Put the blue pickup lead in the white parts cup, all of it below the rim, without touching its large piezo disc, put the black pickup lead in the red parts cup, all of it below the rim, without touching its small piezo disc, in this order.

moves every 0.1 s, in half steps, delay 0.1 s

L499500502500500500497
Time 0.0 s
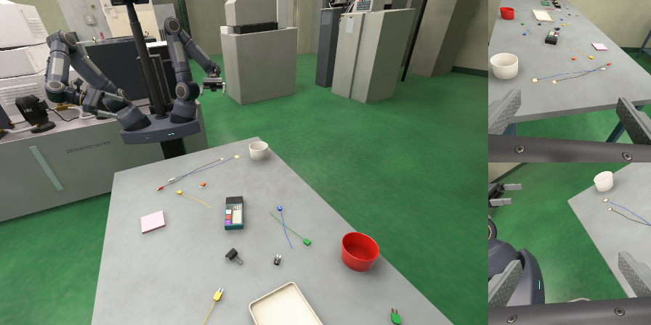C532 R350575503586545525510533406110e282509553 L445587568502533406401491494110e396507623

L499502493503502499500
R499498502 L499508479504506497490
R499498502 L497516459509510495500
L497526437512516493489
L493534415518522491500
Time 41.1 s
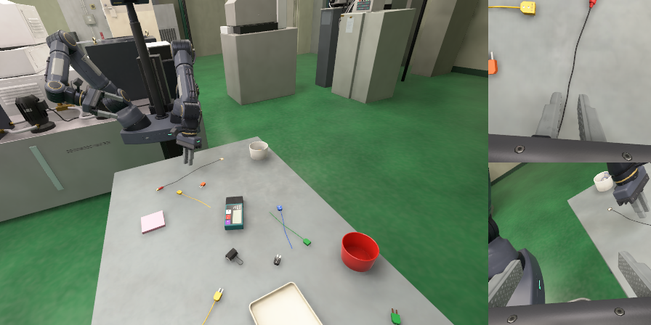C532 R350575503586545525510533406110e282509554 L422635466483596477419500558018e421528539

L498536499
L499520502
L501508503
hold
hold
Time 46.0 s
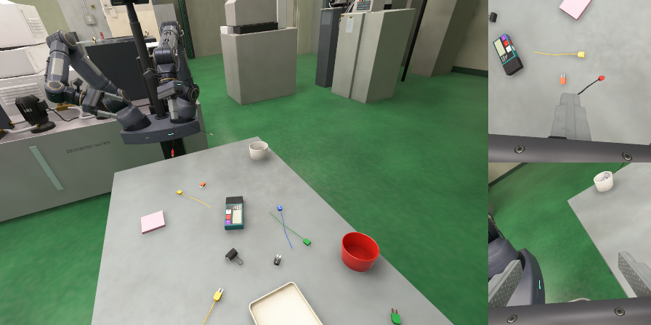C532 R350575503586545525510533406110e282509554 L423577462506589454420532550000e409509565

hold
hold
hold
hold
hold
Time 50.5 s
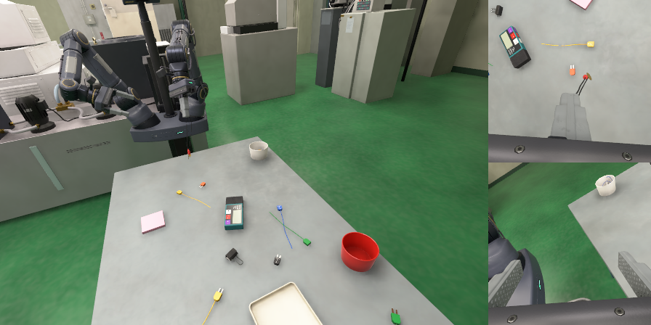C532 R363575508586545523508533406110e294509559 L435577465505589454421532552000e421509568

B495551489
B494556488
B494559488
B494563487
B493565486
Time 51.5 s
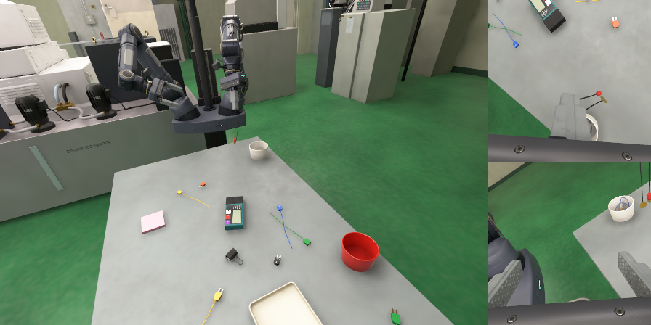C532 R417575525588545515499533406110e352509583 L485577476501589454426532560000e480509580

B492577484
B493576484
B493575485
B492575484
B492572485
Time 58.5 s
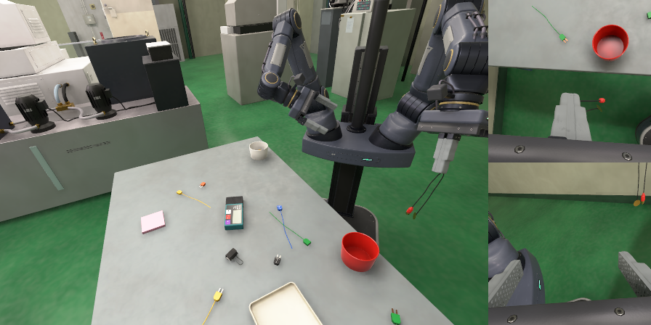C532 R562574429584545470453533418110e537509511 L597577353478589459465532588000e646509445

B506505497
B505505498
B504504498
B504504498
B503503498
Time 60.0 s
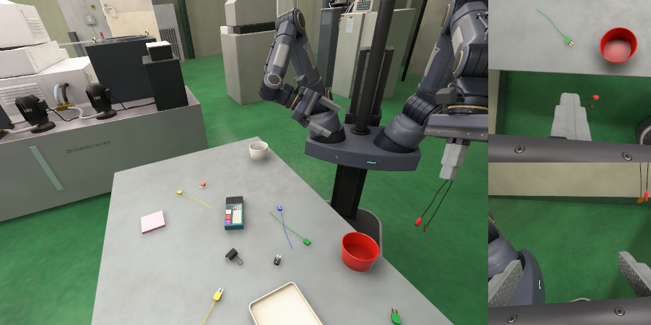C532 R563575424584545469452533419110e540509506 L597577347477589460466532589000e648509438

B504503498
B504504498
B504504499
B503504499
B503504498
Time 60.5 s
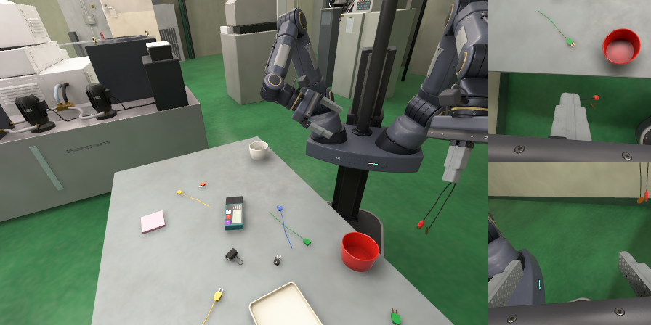C532 R564575421583545468451533419110e541509504 L597577345477589460467532589000e648509436

B503503498
B503503499
B503502499
B502502499
hold
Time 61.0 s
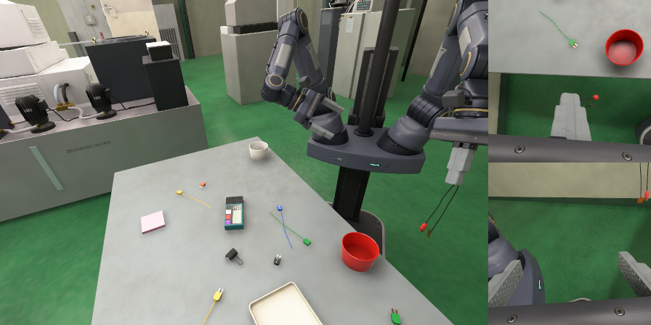C532 R564575420583545468451533420110e541509502 L597577343477589460467532589000e649509434

B501501500
hold
hold
hold
hold
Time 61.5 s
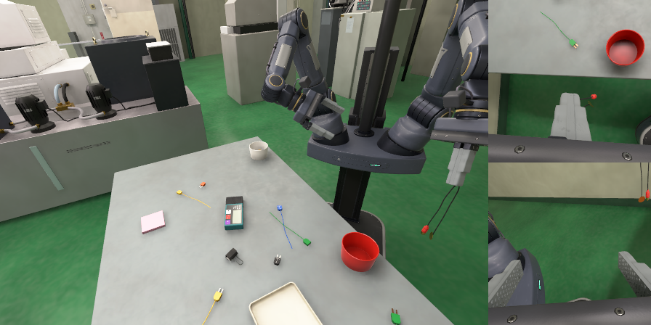C532 R564575419583545468451533420110e542509501 L597577343477589460467532589000e649509433

hold
hold
hold
hold
hold
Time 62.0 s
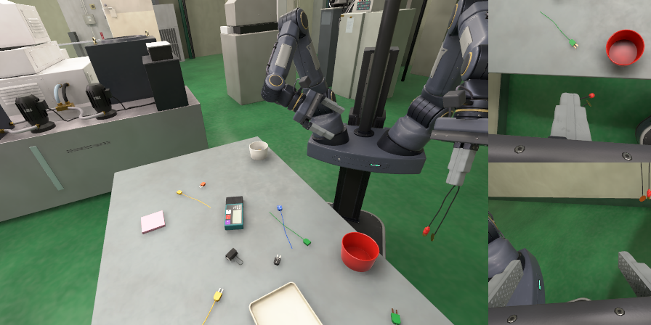C532 R564575419583545468451533420110e542509501 L597577343477589460467532589000e649509433

hold
hold
hold
hold
L494500504
L482502505501500503500
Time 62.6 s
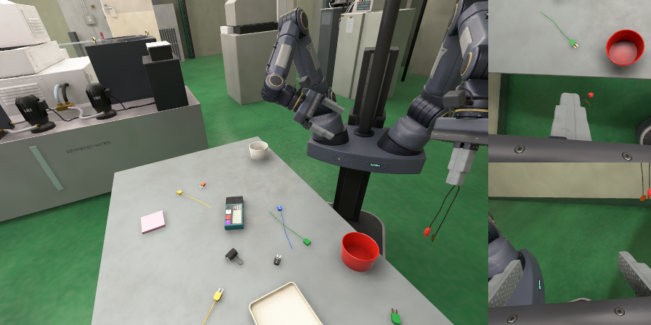C532 R564575419583545468451533420110e542509502 L597577343477589460467532589000e649509433

L466502506503502504500
L450504508505502504500
L431506510505502504500
L419506513504502506500
L414504513504504506500
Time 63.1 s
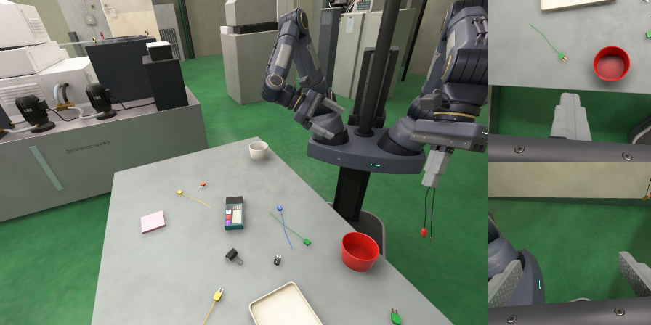C532 R564575419583545468451533420110e542509502 L584578344474589463467528590000e643511431

L414504513504504506500
L429504511503502504500
L443500509
L460498506
L476498504
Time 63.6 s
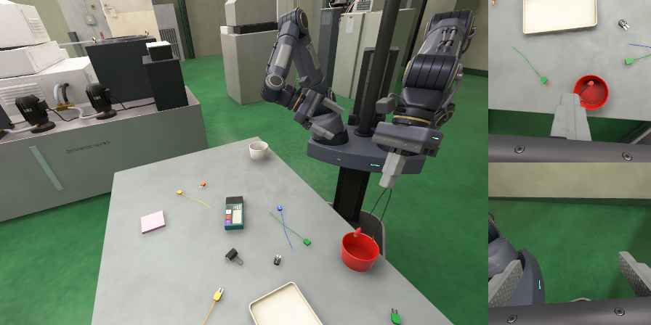C532 R564575419583545468451533420110e542509502 L565579347470589466468525592000e631517428

L492498503501500503500
hold
hold
L502498501
hold
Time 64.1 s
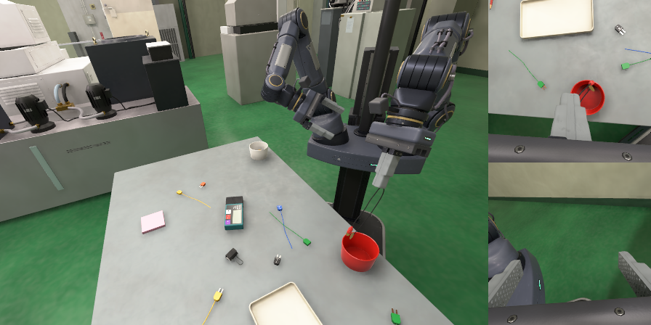C532 R564575420583545468451533420110e542509502 L562579347469589466468524592000e629518428

hold
hold
hold
hold
hold
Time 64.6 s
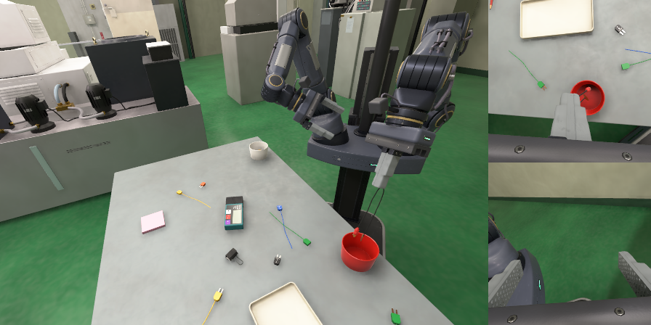C532 R564575420583545468451533420110e542509502 L562579347469589466468524592000e629518428

hold
hold
hold
hold
hold
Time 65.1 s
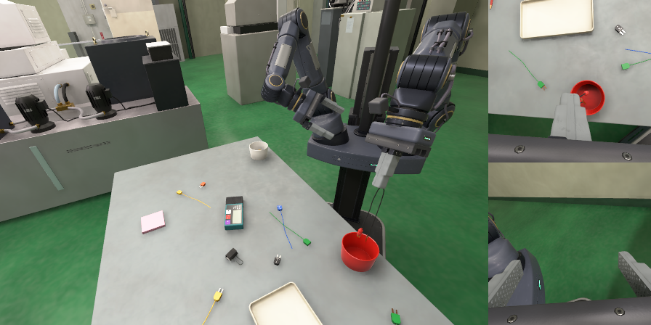C532 R564575420583545468451533420110e542509502 L562579347469589466468524592000e629518428

L504510502501500498500
L505522503504500495500
L506542501508502493500
L506556501509502491500
L507566503509500491500
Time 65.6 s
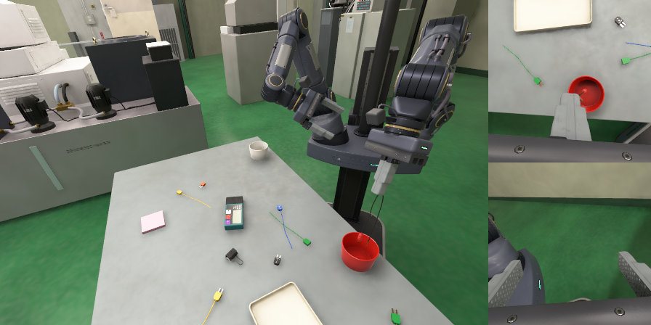C532 R564575420583545468451533420110e542509502 L563586347473591470470522593000e628520426

L511568505509502491500
L509568504507510490500
L506568505506520487500
L503562504502532486500
L498552504498544486500
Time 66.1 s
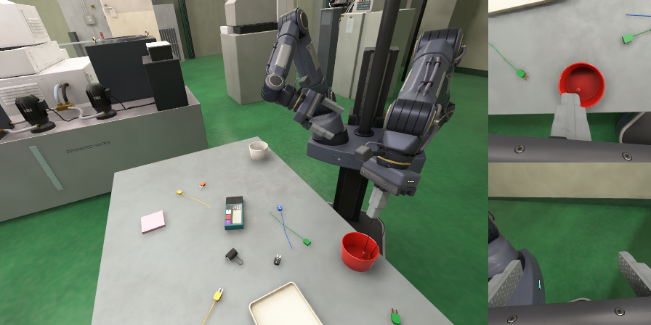C532 R564575419583545468451533420110e542509502 L564604348480596478482518597000e623526421

L498546504492558483500
L498542504491572482500
L499534502491580482500
L499528502491582482500
L501526503489584481500
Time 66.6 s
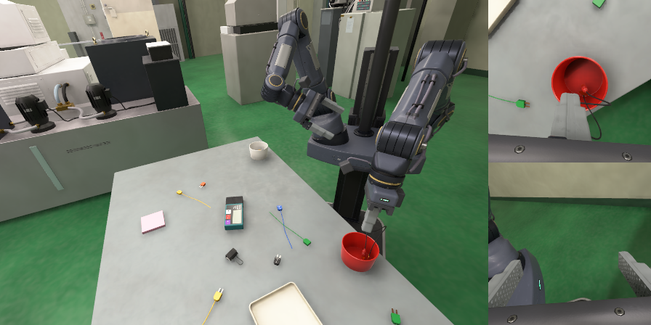C532 R564575420583545468451533420110e542509502 L563615348484597482542523588000e622531415

L503524504488584483500
L503524504490584484500
L503524504490586484500
L502522501490586484500
L502520501492586485500
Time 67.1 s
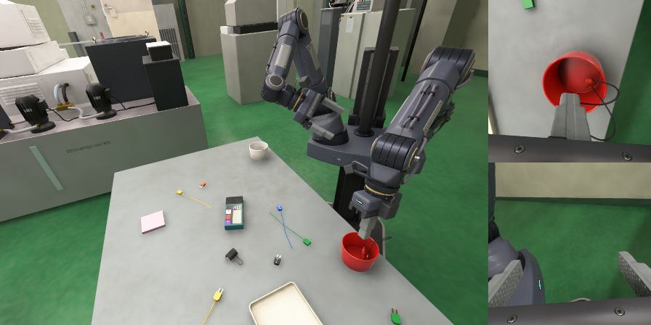C532 R564575420583545468451533420110e542509502 L563622349486598485594518529000e624535409

L502520501492586485500
L502518501491586487500
L504518502493582488500
L504516502493578488500
L501516503493578488500
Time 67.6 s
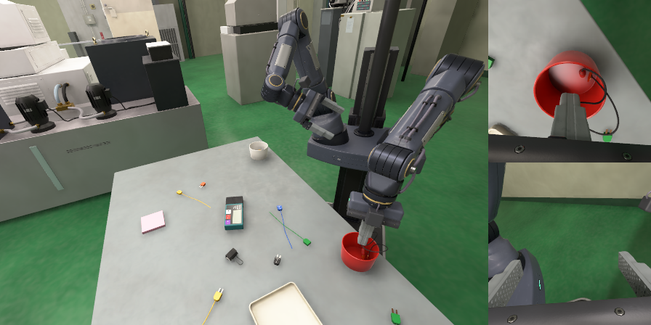C532 R564575420583545468451533420110e542509502 L563628349488598487589505455000e626539403

L502516501493582488500
L502518501492586489500
L502516501492586489500
L504514502494582489500
L504514502494576489500
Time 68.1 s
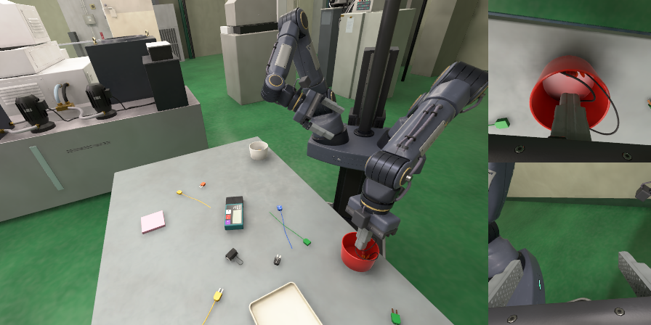C532 R564575419583545468451533420110e542509502 L563632349489599489533493406000e628544399

L502512501494560493500
L502506501495540496500
L502502501499518497500
L501500503500506500500
hold
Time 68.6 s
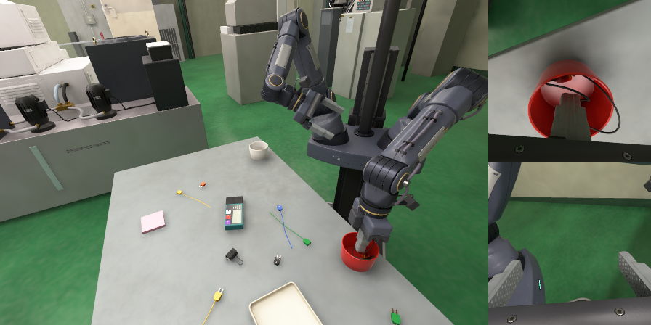C532 R564575420583545468451533420110e542509502 L563635349491599490494490401000e628547396

hold
hold
hold
L496498505503516499500
L491500509505534498500
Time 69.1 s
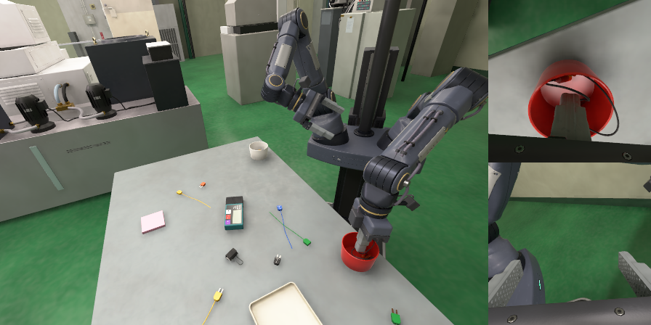C532 R564575420583545468451533420110e542509502 L563635349491599490493490401000e629547396

L488504512509556500500
L485506513509570500500
L491508509506574501500
L497512507502576501500
L504518506498580499500
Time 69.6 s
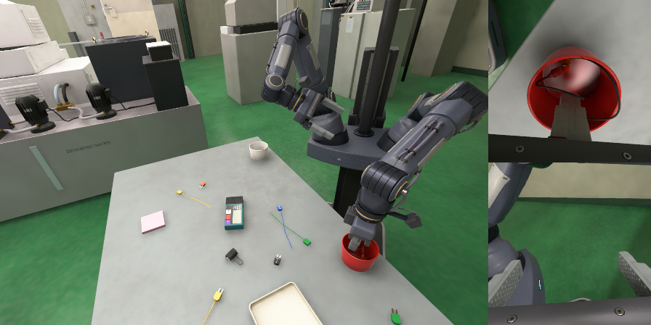C532 R564575419583545468451533420110e542509502 L560636351490599503441496419000e628554393

L504518506497578501500
L505516503497564501500
L504512500499546502500
L502506501499526502500
hold
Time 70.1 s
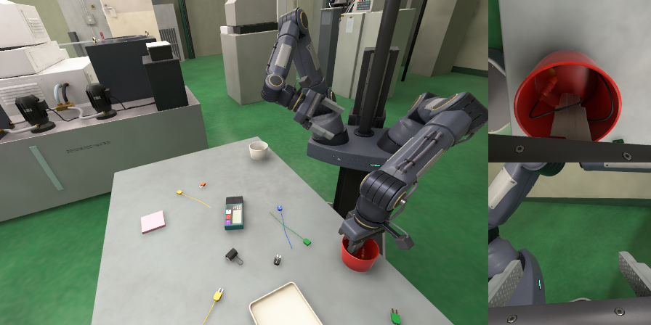C532 R564575420583545468451533420110e542509502 L560641352492599507407495464000e628560390

hold
hold
hold
L504498502500500500511
L504496502500498500500
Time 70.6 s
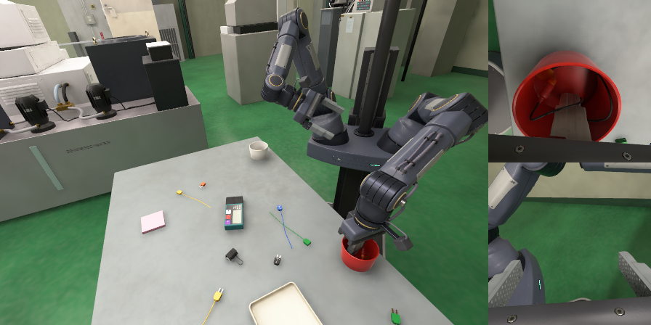C532 R564575420583545468451533420110e542509502 L560641352492599506406494465000e628561390

L501488503499492497500
L499476502498484495500
L501462503498474495500
L504456502500468496500
L504470502501478498500
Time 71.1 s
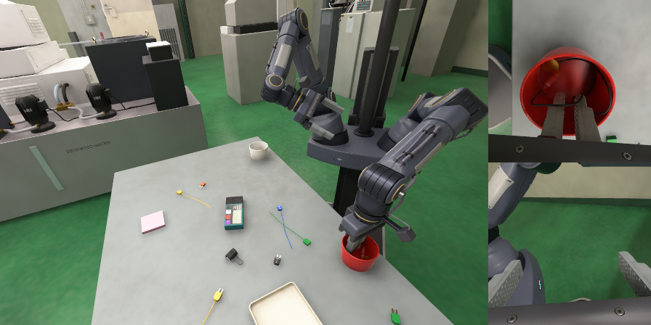C532 R564575420583545468451533420110e542509502 L560635352494600504412497453011e627558392

hold
hold
hold
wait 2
L501484503498496499500
L500470504496492498500
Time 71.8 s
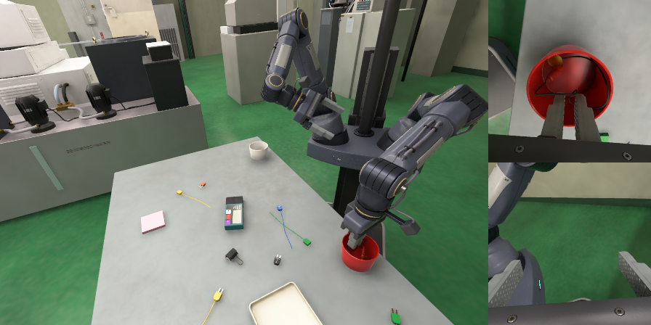C532 R564575420583545468451533420110e542509502 L560633352494600505415497447011e627556393

L503452504493476501500
L507444499490458507500
L509436495488442512500
L511440492487438514500
L511450492488444512500e525454518
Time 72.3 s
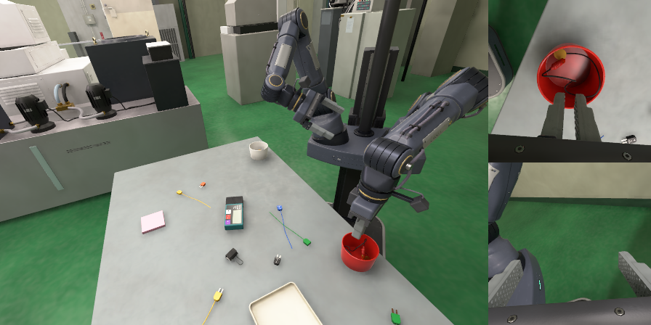C532 R564575420583545468451533420110e542509502 L561621351490599495434490425011e631545396

L510460493490454511500
L505478498495474506500
hold
L502498501
hold
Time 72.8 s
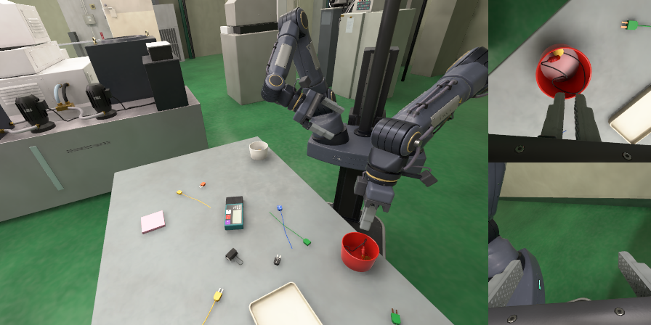C532 R564575420583545468451533420110e542509502 L562613350486598485463481409011e635537400

hold
hold
L504510500504480500503
L509522500513460501495
L512534499520440500500
L512538497524426500489
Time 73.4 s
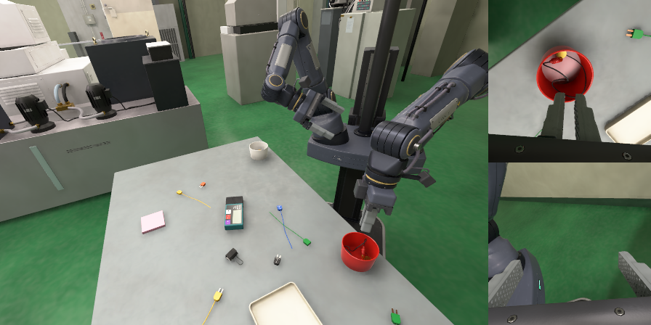C532 R564575420583545468451533420110e542509502 L563615350488598487475484404011e634538399

L509540500522428499500
L509542500520436500500
L507538499513452500500
L504534495507468499500
L500532496503486499500
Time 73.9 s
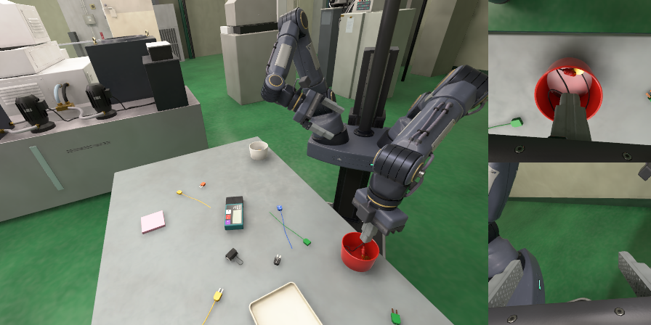C532 R564575419583545468451533420110e542509502 L565626349493600500533502406000e629547396

L500534491503494499500
L500534491
L500532491
L501528494
L502524496
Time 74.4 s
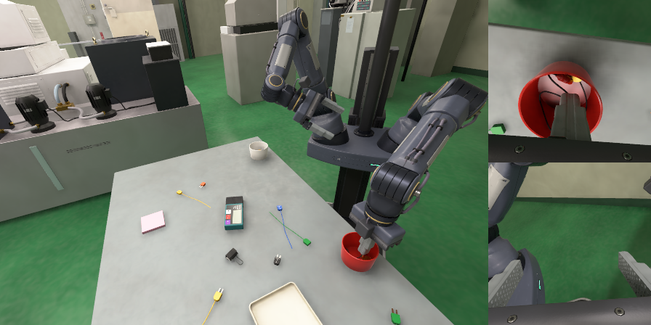C532 R564575419583545468451533420110e542509502 L565635346493600501539504408000e626553394

L500512500
L499496502
L496472503497500501500
L493452506
L489442506496500505500
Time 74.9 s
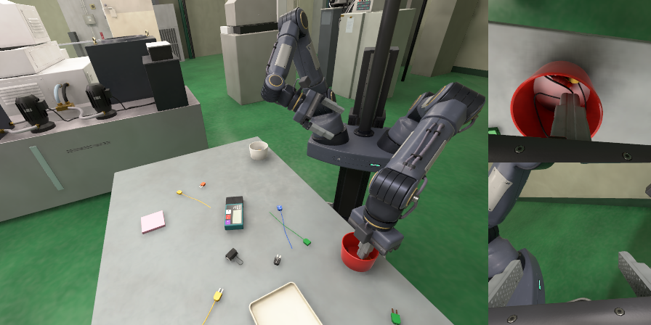C532 R564575419583545468451533420110e542509502 L564636346493600501539503408000e625554394

L480444504493500510500
L469466501491500514500
L463490498489500515500
L473506496
L487510499496500505500
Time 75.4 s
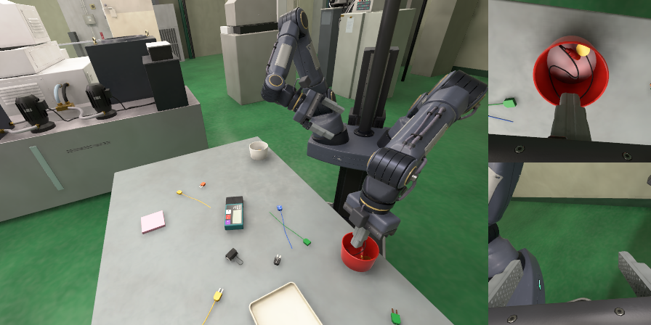C532 R564575420583545468451533420110e542509502 L557626346485599494539501408000e626549397

L496508500
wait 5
L504498502
hold
hold
hold
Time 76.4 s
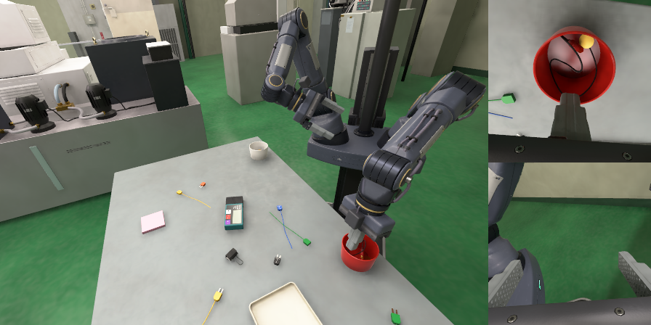C532 R564575420583545468451533420110e542509502 L555628346483598492539500408000e625549397

L502504501
L502510501
L503516499
L502516501
L502516501
L504518502
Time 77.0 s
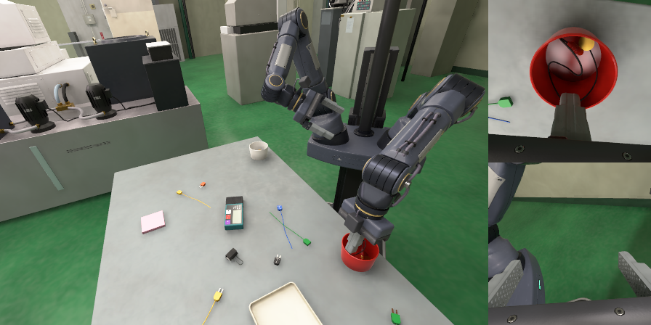C532 R564575419583545468451533420110e542509502 L555631346483598493539500408000e625551396

L504522502
L504522502
L504516502
L505508503
L507490503499500502500
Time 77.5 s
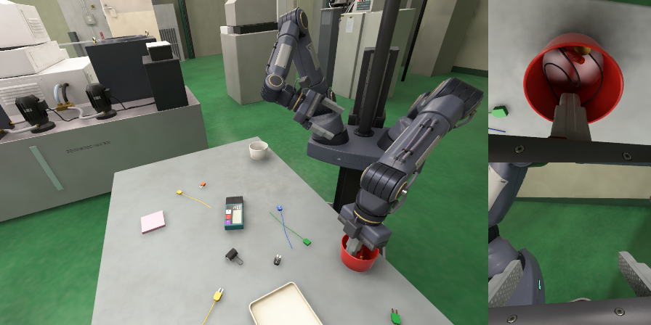C532 R564575419583545468451533420110e542509502 L556636346483598493539500408000e625553396

L509470504
L509446504
L510428507500496500500
L518420508497482501500
L525422512492470503500
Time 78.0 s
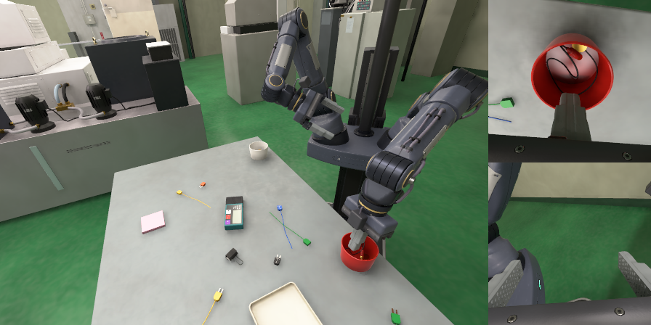C532 R564575419583545468451533420110e542509502 L557627346482598492540500408000e628546397

L525430512492466503500
L522448510493472501500
L514472504496484500500
L505490503
hold
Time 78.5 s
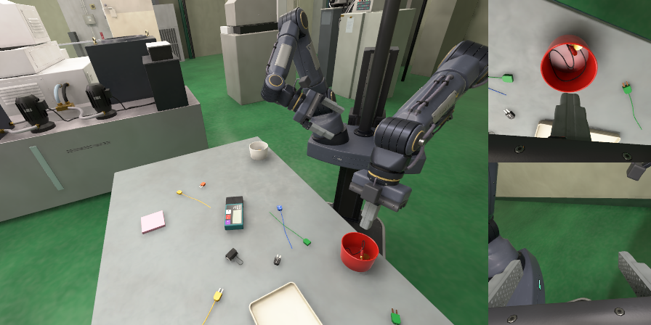C532 R564575420583545468451533420110e542509501 L563612349483597482561495421000e632533405

hold
L506492507499498502510
L512484512497496505537
L522468524494494508500
L531452532491490514540
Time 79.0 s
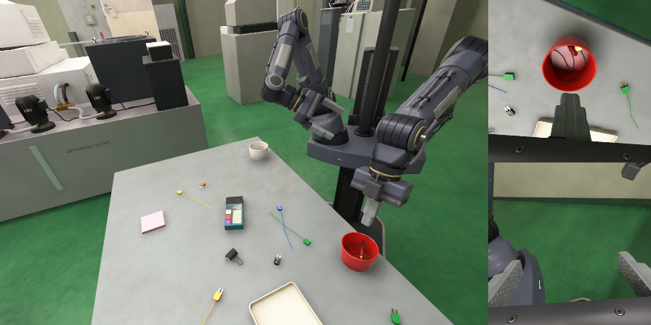C532 R564575419583545468451533420110e542509502 L564610350482596480562496422000e634531406

L538440542490488517540
L541436545490486517540
L540440543491486515540
L534446536491488514540
L525460527493492510540
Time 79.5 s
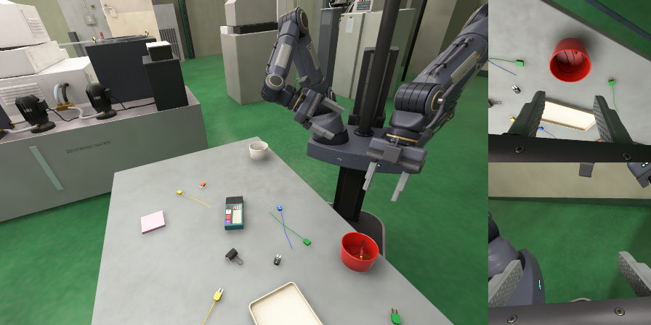C532 R564575420583545468451533420110e542509501 L573595360471591469571499430062e650515419

L517478517495496506540
L507490508498498504526
hold
L501498503
hold
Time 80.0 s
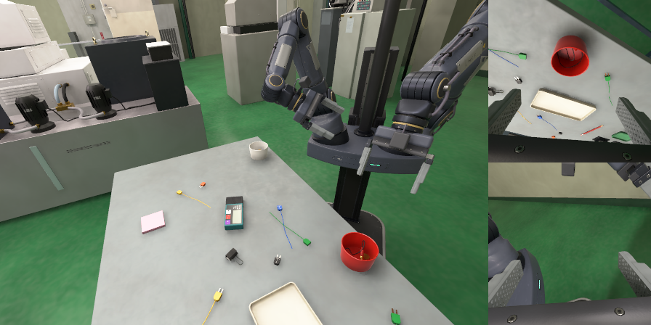C532 R564575419583545468451533420110e541509501 L576591363468588466574500432109e656511425

hold
hold
hold
hold
hold
